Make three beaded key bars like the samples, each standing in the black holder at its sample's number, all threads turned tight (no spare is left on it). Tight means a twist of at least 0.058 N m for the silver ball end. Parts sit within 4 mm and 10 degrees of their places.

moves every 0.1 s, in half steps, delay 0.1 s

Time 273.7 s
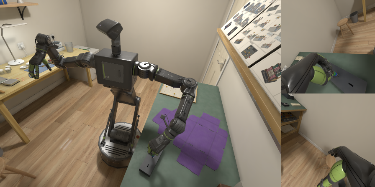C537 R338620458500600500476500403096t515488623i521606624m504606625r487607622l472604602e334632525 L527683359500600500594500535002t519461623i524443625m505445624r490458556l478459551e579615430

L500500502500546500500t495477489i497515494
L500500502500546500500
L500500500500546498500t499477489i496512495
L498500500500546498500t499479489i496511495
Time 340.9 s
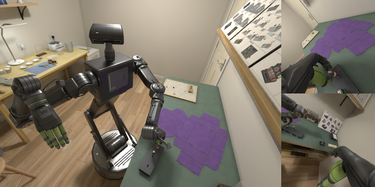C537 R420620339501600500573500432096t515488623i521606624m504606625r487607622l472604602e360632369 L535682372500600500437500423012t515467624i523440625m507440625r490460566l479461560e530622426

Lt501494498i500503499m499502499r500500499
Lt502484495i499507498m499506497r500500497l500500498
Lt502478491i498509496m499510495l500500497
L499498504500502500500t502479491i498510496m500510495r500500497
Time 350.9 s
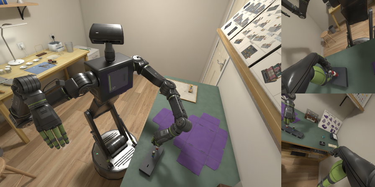C537 R420620339501600500573500432096t515488623i521606624m504606625r487607622l472604602e360632369 L535682372500600500597500524006t514464624i524442625m506443624r490457556l478458551e554627446

L503500507500396500500t500503500i500496500m500496500
L501500504500400502500
L498498502498410502500i500498500m500498500
L496496499498420500500t501501500m500499500r500500501l500500501e526472541
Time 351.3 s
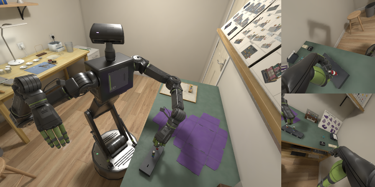C537 R420620339500600500573500432096t515488623i521606624m504606625r487607622l472604602e360632369 L535683372500600501565499576012t514466623i524439625m506439624r490457556l478458551e565626462

L498496502498426500500t501502500m500499500r500502502l500502502
L500496502498428502500r500502503l501502503e511484517
L500496502498428502500i500499501m500499501r500502503l501501504
L502498502500426500500t500501501r500502503l501501503
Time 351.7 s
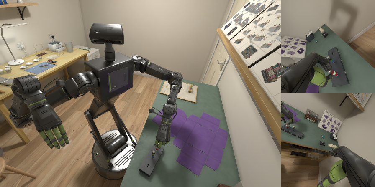C537 R420620339501600500573500432096t515488623i521606624m504606625r487607622l472604602e360632369 L535683372500600500511500599015t515468623i524438625m506438625r490459560l479460555e568622466

L502498502498418500500t500501501m501499501r500502503l500501504
L500498500498410500500t500501501i500499500r500500502l500500504
L500496500498404500500r500500502l500500502
L500496500498396500500r500500502l501500502e461520436
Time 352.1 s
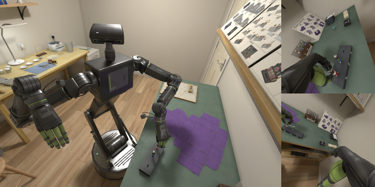C537 R420620339500600500573500432096t515488623i521606624m504606625r487607622l472604602e360632369 L535682372500600500447500585017t514469625i524437625m506437626r490461563l478461559e564627461

L502498502498392500500r500500502
L502498502500388500500r500500502
L501498504502388500500e429522421
L499500506502388500500r500499501e429498421
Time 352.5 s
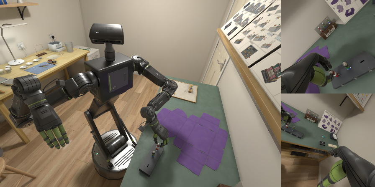C537 R420620339500600500573500432096t515488623i521606624m504606625r487607622l472604602e360632369 L535682372500600499402500520017t514469625i524437625m507437626r490461565l479461560e552632446

L499500506502390500500r500499501e433466422
L499498504502390500500e430462427
L500494502500390500500e426470436
L499496504500390500500e423470442
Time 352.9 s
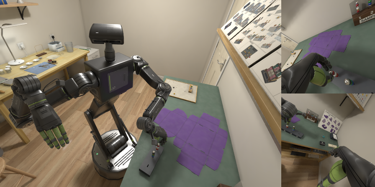C537 R420620339500600500573500432096t515488623i521606624m504606625r487607622l472604602e360632369 L535682372500600500418500443017t514470625i524437625m507437626r490460566l479461560e538625431

L499498506500418500500e442472458
L499496504500462500500
hold
hold
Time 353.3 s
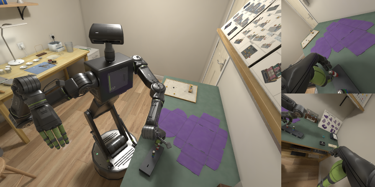C537 R420620339500600500573500432096t515488623i521606624m504606625r487607622l472604602e360632369 L535682372500600500437500423017t514470625i524437625m507437626r490460566l479461560e531622426

hold
hold
Lt501495500i500505500m500505500
Lt502488497i499506499m499506498r500500499l500500499
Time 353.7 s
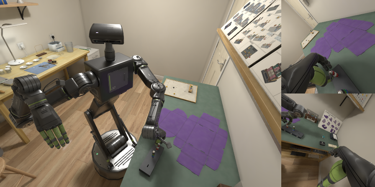C537 R420620339500600500573500432096t515488623i521606624m504606625r487607622l472604602e360632369 L535682372500600500436500423015t515468625i524438626m507438626r490460566l479461560e531622426

Lt500496500i499504500m500504500r500500501l500500499
Lt501487496i499506498m500506498r500500499
L501498504500510500500t502484494i499508497m500506497r500500497l501500497
L502500502500548500500t502486495i499506497m500504497
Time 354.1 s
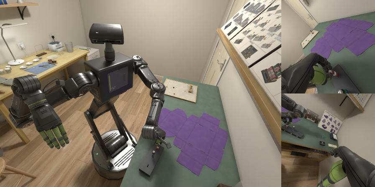C537 R420620339501600500573500432096t515488623i521606624m504606625r487607622l472604602e360632369 L535682372500600500434500425005t515463624i524441625m506445624r490460565l479461558e532622427

L502500500500588500500t501490497i499506498m500503499r500500497
L502500502500606500500t501492498m500502500r500500497l500500498
L502500500500610500500t502490497i498508498m500503499l500500498e567498550
L502500500500610500500t502490497i498506498r500500497l500499498
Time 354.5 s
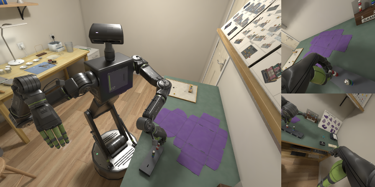C537 R420620339501600500573500432096t515488623i521606624m504606625r487607622l472604602e360632369 L535682372500600500401500486005t514463624i524442625m506444624r490460561l479461555e545620435

L500500500500610500500t502492498i499504499m500501500r500500497l500499498
L500500500500610500500t502494498i499503499m500500501l500499498
L500500500500610500500t502495499m500499501r499499499l500499499
L500500502500610500500t501496499i500502500r499498500
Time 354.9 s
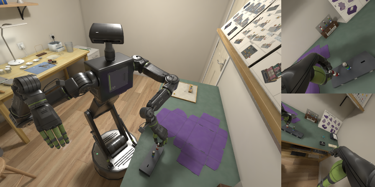C537 R420620339501600500573500432096t515488623i521606624m504606625r487607622l472604602e360632369 L535683372500600501422500562006t515464624i523441625m506445625r490460558l479460553e559616450

L500500502500608502500t500497499m500498500r500499501l500500502e545480567
L498500502500602502500t500498499r500500503
L497500503500594502500i499502499m500498501l501501503
L499500504500582502500t500499500m500499501r500500503
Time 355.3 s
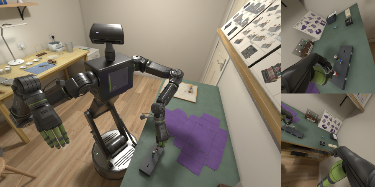C537 R420620339500600500573500432096t515488623i521606624m504606625r487607622l472604602e360632369 L535683372500600501492499600008t515465624i524440626m506442625r490459561l479460555e566612461

L502498502500570502500t500496499i499503499m500501500
L500498500500562502500t500493499i499504499m500503499r500500499
L502498500498558500500t500493498r500499498l500499498
L500498502498562500500t500494499r500499497
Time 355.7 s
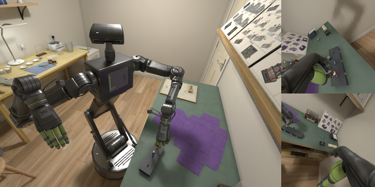C537 R420620339501600500573500432096t515488623i521606624m504606625r487607622l472604602e360632369 L535683371500600501532499595008t516464625i523440626m506442625r490459561l479460555e567611463

L500498502500564500500t499496499i500503499m500501499e493558496
L500498502500566500500t499497499r499500500e484574488
L501498504500576500500t499498499i500502499r500501501l500501501e472574471
L501498504500590500500m500501500r500501502l500501502
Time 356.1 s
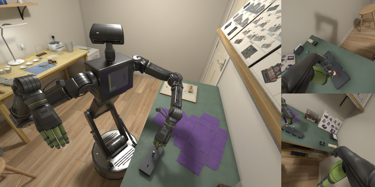C537 R420620339500600500573500432096t515488623i521606624m504606625r487607622l472604602e360632369 L535683372500600500579500562008t515465625i524440625m506442625r490459560l478460555e564625460

L499498504500600500500t499498499r500500502
L498498502500602500500t500496499i499503499r500500502
L497498503500590500500t500494498m500502499r500499500
L499498504500554498500t500493498i499504499r500500498l501500499
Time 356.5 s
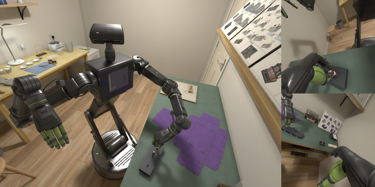C537 R420620339501600500573500432096t515488623i521606624m504606625r487607622l472604602e360632369 L534683371498600500600502500008t515465624i524441625m506443625r490459562l478460556e551627442

Lm500502499l501499498
Lt500492498m500502499r500499497
Lr500499498l500499498
Lt500493498r500499498
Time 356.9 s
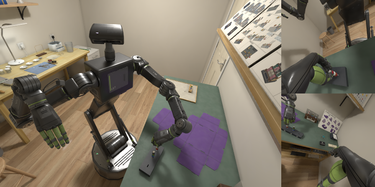C537 R420620339500600500573500432096t515488623i521606624m504606625r487607622l472604602e360632369 L535683372500600500600500497007t515464624i524441625m506443625r490458559l479459554e549626440

Lt500495498
Lt500496498i500503499m500502499
L500498502500470500500t500498500i500501500m500501500
L502498502500428500500t500500501i500499500m500499500r500500501e560508571
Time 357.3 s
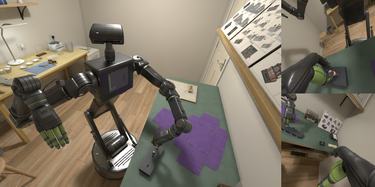C537 R420620339501600500573500432096t515488623i521606624m504606625r487607622l472604602e360632369 L534683371500600501600500504008t515465624i524441625m506443625r490458558l479459553e551626442

L503498505498404500500t500502500i500497500m500497500
L501496506498402500500t500504500i500495500m500496500e561496587
L497496503498406502500e547478574
L498496502498414502500i500499500m500497500l500500501
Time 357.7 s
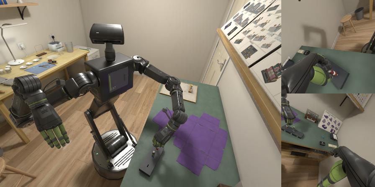C537 R420620339500600500573500432096t515488623i521606624m504606625r487607622l472604602e360632369 L535683372500600501568499573017t515469625i524436626m506438625r490458559l478459553e564625459

L498498502498424502500r500501501
L498496502498430502500r500500502l500500502
L500498502498430502500r500502503e509490516
L500498502498430500500r500501505l500500502e499532512
